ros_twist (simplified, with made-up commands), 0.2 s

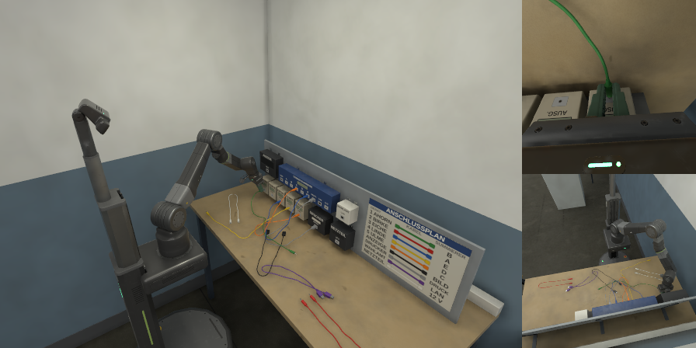R 730 239 63, 37 -1 -93, 3 100 0, 10. Base. Camera -244 -1195 1053, 50 74 -45, 82 -57 -3

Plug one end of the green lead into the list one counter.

twist: {linear: {x: 0.045, y: -0.004, z: 0.001}, angular: {x: 0.00, y: 0.00, z: 0.00}}
gripper: {position: 0.000}
cmd_vel: {linear: {x: 0.000, y: 0.000}, angular: {z: 0.00}}
